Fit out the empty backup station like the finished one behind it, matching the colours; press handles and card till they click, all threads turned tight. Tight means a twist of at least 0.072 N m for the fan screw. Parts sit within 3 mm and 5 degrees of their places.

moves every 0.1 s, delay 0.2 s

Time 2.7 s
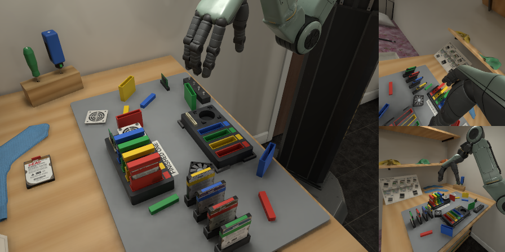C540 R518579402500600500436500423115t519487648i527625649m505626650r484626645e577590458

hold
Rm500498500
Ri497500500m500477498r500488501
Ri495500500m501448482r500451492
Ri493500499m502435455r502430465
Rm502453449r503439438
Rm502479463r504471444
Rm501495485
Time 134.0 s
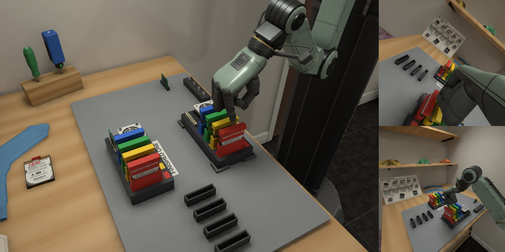C540 R528620402499600501411500454000t527553597i523558649m508552590r487548580e600616466

Rt494462550i496553502
Rt493440541i498555497
Rt495446519i499537495
Rt498467500
Rt499487497
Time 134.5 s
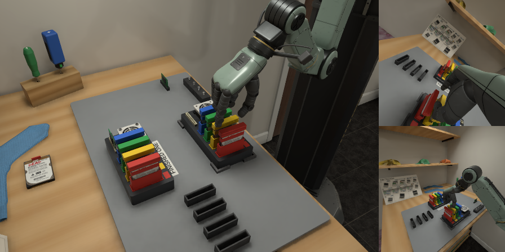C540 R528620402499600502411500454041t522521647i519608653m508552590r487548580e600616466

hold
Ri500501500
Rt500506501i500493501
R499498503t500510501i500489501
R498496509t500512501i500487501
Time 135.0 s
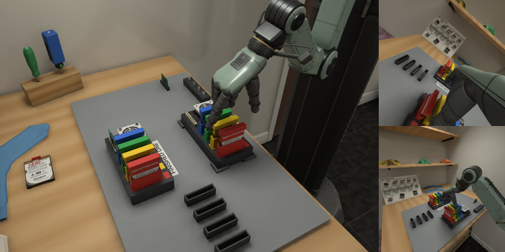C540 R528620402499600502411500454081t519488648i519623649m508552590r487548580e600616466

R496499520t500511500i500489500
R493504531499500501500t500510500i500490500
R491508539t500511500i500489498
R491512544t500510497i500489492
R491515545500500501500t500511490i501490486
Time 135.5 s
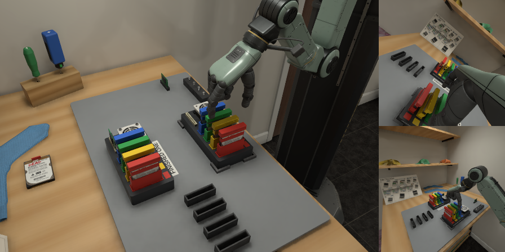C540 R525620412499600501411499454056t520504649i520605650m508552590r487548580e603617470

R490517544t501511484i502491483
R490517543500500501500t502509483i502491489
R491518543t502508489i502491495
R491519543500501501500t501508495i501490499
R491519543t501510499i501494500
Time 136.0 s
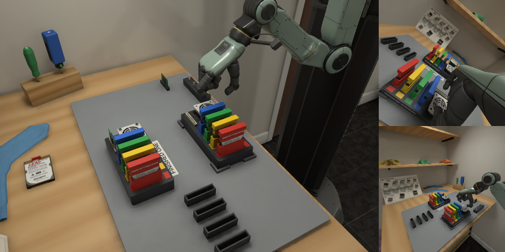C540 R519630439498600499411498454028t522523630i522587631m508552590r487548580e617617477

R491520542500500501500i501495500
R491521542t500505500i500496500
R491522541500500501500t500500499i500496500
R491523538t500500499
R493523531t500502500
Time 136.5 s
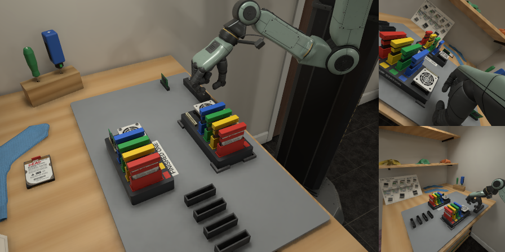C540 R515640460497600498411496454013t522533629i523578631m508552590r487548580e621616475

R495522523501501501500t500503500
R497518511t500501500i500498499m500500499
R500513502t500502499i501496498m500500497r500501497
R501507500t500499500i500499500m501500500r500501500
Rt500501500i500501500m500500501r500500501
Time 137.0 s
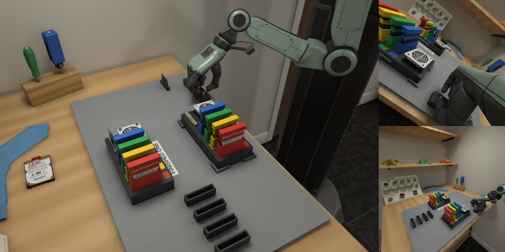C540 R512651473496600497411495454011t522535628i523576630m508552589r487548580e620616472

R500500500
hold
Rt500501500i500498500
R500502499t500504500i500496500
R500504499i500496500
R500503500t500504500i501495500
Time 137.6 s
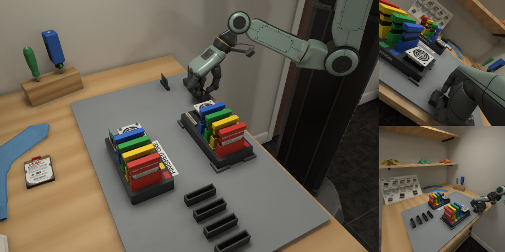C540 R512652473495600498411495454009t522536628i524575630m508552589r487548580e621616472

Ri501495500
hold
Rt500502500i500495500
Rt500503500i500496500
Ri500496500
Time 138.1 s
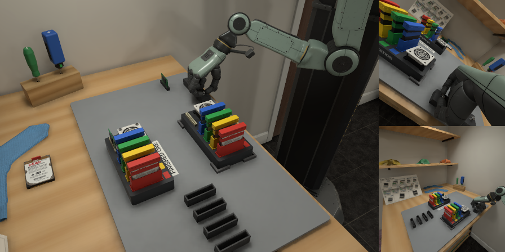C540 R512653472495600498411495454001t522541628i525569630m508552589r487548580e621616472

R500501500t500500499i500499500
Rt500500499i500499499m500500497r500500497
Rt500502499i500497499m500500496r500500496
R500500500i500498499
R500497500m500500497r500500497
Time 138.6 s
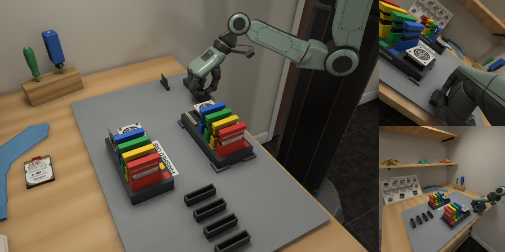C540 R512653472495600498411495454000t522541628i525566630m508552588r487548578e621616472

R500494500m500500497r500501497
R500491500
R500491500
hold
hold
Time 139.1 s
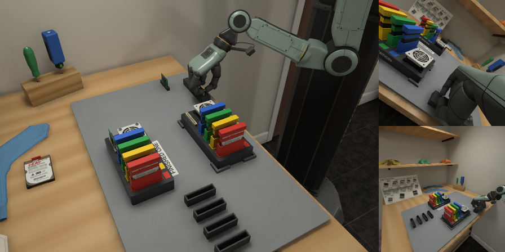C540 R512650472495600498411495454000t522542628i525566630m508552583r487549574e620616472

R500499500
R500494500
R500489500
R500489500
R500491500
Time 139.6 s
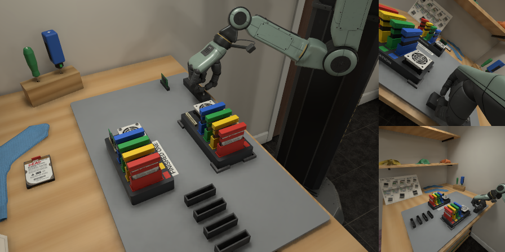C540 R512648472495600498411495454000t522542628i525566630m508552583r487549574e620616472

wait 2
R500500500
hold
R500499499
R500493495
R500487489
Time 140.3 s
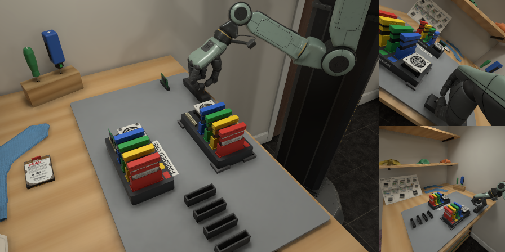C540 R512645472495600498411495454000t522542628i525566630m508552583r487549574e619616473

R499482473
R498479458501499499500
R498482451
R498486451500500499500
R499490451
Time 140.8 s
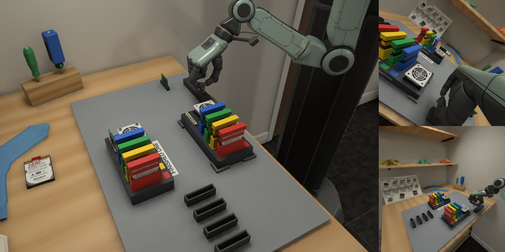C540 R512636459496600499411496454000t522542628i525566630m508552583r487549574e616617475

R498493450500500500500
R499499456
R499506471500500500500
R499508485
R500504495
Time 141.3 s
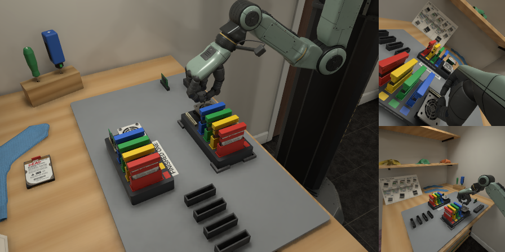C540 R511633435497600501411498454000t522542628i525566630m508552583r487549574e610617475

hold
hold
hold
R500503500501500500500
R500506501
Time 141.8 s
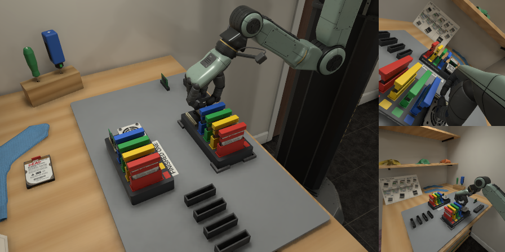C540 R511635431497600500411497454000t522542628i525566630m508552583r487549574e609617475

R500507501501500500500
R500508500
R500512500
R500515500
R500512500
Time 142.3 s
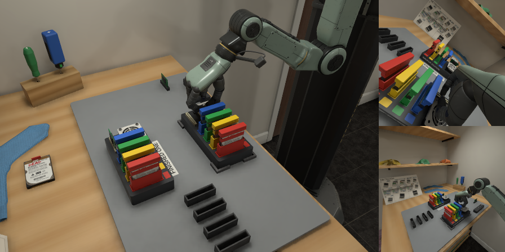C540 R511638431497600502411498454000t522542628i525566630m508552583r487549574e610617476

R500506500
R500503500
hold
hold
Rt501502500i500499500
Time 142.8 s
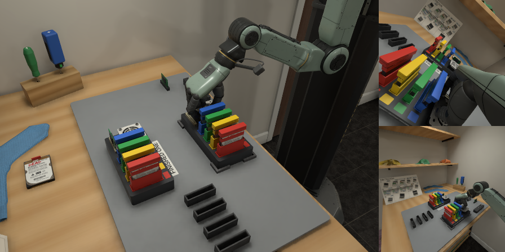C540 R511643431497600502411498454000t522542628i525566630m508552583r487549574e612617476

R500501500t500501500
Rt500499500i500501500
hold
Rt500499500i500502500
Rt500499500
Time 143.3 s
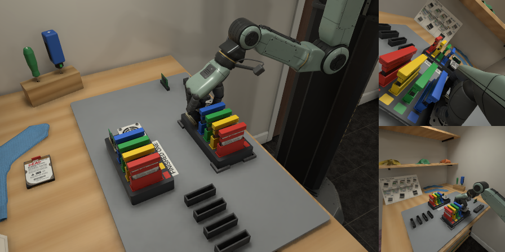C540 R511643431497600502411498454000t522541629i525566630m508552583r487549574e612617476

Rt500496500i499504500
R500500500t500491501i498510500m500500502r500500502
R500496500t500491501i498512500m500500503r500499504
R500491502500501500500t500493500i499507500r500499505
R499488513500508500500t500499500i500501501m500500503
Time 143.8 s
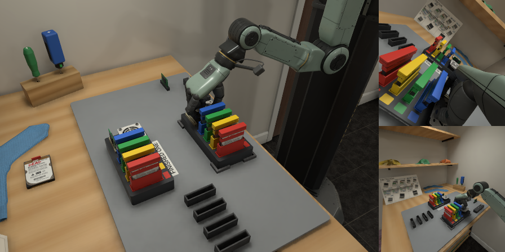C540 R511643431497600502411498454005t522537628i524571630m508552583r487549574e612617476

R499488527499516500500t500503500m500500504r500500502
R499493539499523500500t500505500r500500501
R499499547499528501500i500499500
R498504550500530501500
R498508552500531501500
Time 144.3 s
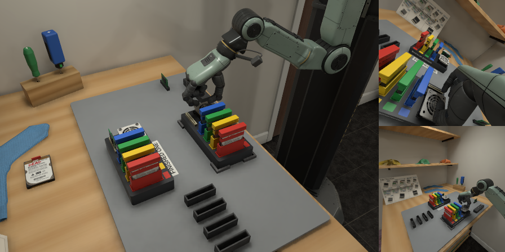C540 R510638442497600501403498475012t522534629i524577631m508552589r487548579e615617477

R498511552500532501500
R498513551500531501500
R497517547501529501500
R498521540501525501500
R499521524501515501500
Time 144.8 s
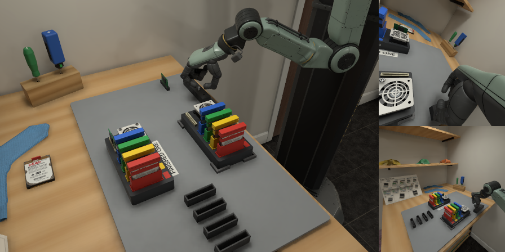C540 R509642470496600501405496532009t522536629i523577631m508552589r487548579e621616477

R500519509
R500511501502501500500
hold
hold
R500500500
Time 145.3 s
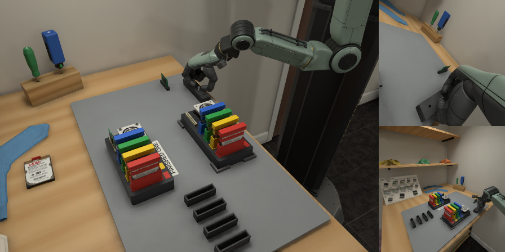C540 R509652481496600503416495554009t522536629i523577631m508552589r487548579e622616477

R500501500t500499500i500498500
R500503500t500503500i500495500
R500504500
Rt500504500i501495500
Ri501495500
Rt500502500i501495500
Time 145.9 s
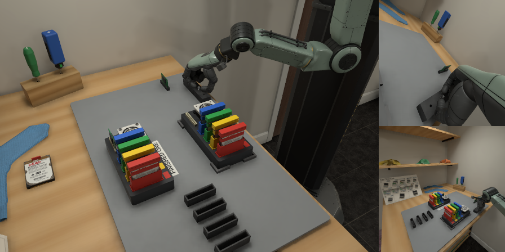C540 R509653481496600503416495554005t522538628i524573631m508552589r487548579e623616477

Rt500502500i500495500
Rt500503500i500495500
Rt500504500i500495500
Rt500501499i500499499m500500499
Rm500500497r500501497
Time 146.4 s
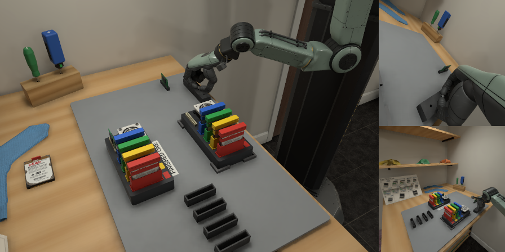C540 R509653481496600503416495554000t522541629i525567631m508552589r487548579e623616477

Rm500500496r500500496
Rt501502499i501497499m500500496
R500498499m500500497r500501497
R500494499
R499491500i500498499m500500498
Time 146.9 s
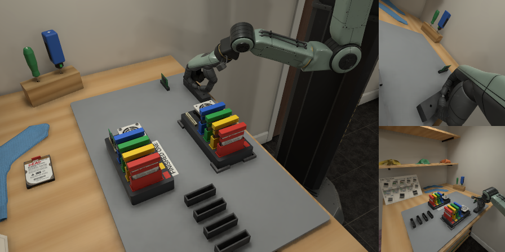C540 R509653481496600503416495554000t522541628i525567630m508552585r487548576e623616477

R500491500
R500495500
R500498500
hold
hold
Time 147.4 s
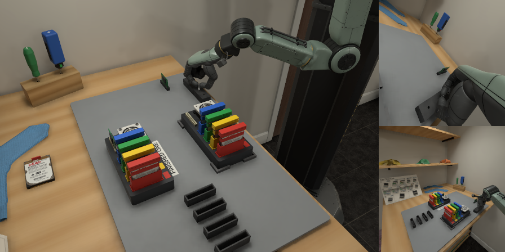C540 R509650481496600503416495554000t522541628i525566630m508552583r487550574e622616477

R500494500
R500489500
R500489500
R500492500
R500495500
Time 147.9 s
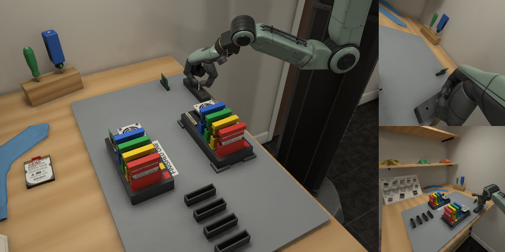C540 R509647481496600503416495554000t522541628i525566630m508552583r487550574e621616476

hold
hold
hold
R501493495
R504486487
R509481472
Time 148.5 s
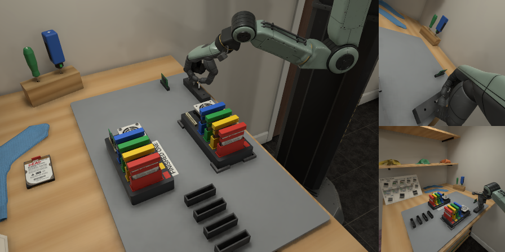C540 R509645481496600503416495554000t522541628i525566630m508552583r487550574e620616477

R513480458
R515483452
R515487450
R515490450499500499500
R516494449
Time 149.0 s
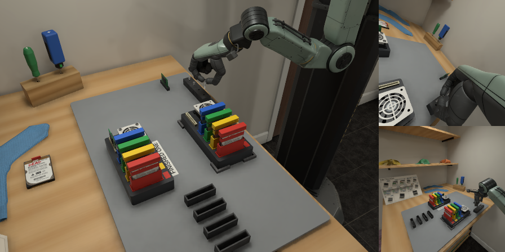C540 R514636464495600504416494554000t522541628i525566630m508552583r487550574e617616478

R515499453
R510505466
R506509481
R503506493
hold
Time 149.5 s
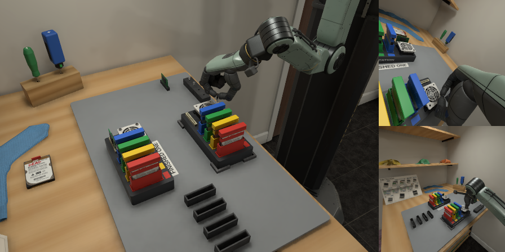C540 R522634439495600504416494554000t522541628i525566630m508552583r487550574e610617476

R500500500
hold
hold
R500502500
R500505500
